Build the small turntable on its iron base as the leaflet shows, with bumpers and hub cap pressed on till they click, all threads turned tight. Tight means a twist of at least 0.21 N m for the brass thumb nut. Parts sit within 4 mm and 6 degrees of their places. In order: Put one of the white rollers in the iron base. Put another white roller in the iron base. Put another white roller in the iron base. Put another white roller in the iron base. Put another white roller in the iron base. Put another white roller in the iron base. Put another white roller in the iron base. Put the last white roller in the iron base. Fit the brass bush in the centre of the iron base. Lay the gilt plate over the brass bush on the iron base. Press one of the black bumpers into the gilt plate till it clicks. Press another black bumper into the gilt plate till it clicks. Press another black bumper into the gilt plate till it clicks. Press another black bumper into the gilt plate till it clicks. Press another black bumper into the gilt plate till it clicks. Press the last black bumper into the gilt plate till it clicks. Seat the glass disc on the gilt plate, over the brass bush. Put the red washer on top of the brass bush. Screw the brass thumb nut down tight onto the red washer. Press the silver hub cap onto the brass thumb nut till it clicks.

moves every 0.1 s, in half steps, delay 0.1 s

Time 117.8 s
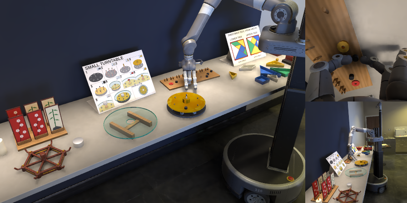C531 R553733702500600496508496400019t500477658i530622659m500520660r470625656e608585726

Rt500503500m500495500
Rt500504500m500495500
Rt500502498i500502498m500494497r500498502
Rt500509494i500499501m500484490r500493506
Rt500515490i500495504m500475482r500493506
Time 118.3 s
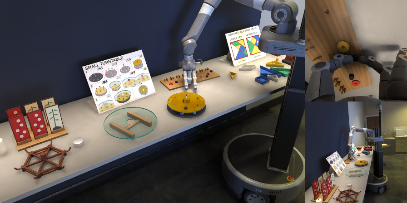C531 R553733702500600496508496400012t500480659i530622660m500516661r470625657e608585726

R500488500t500517489i500492506m500474482r500492506
R502464498t500518489i500492506m500473482r500492506
R502438487t500519489i500492506m500472481r500492506
R502416469i500492505r500492505e521440494
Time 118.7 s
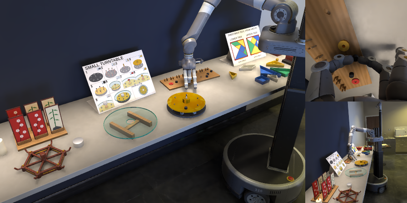C531 R554729702500600496508496400010t500481657i530614665m500514659r470616664e609582726

R505416442i500492505r500492505
R508434415r500492505
R508458395i500494503m500471480r500492505
R508478386500502498500r500492505
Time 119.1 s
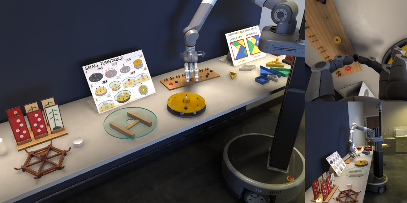C531 R554713690500600496507496400010t500481658i530605671m500515660r470606671e612568721

R512490384i500495503r500494503
R511496382i500495502
R511500382
R509500382i500497501r500498501e471506436
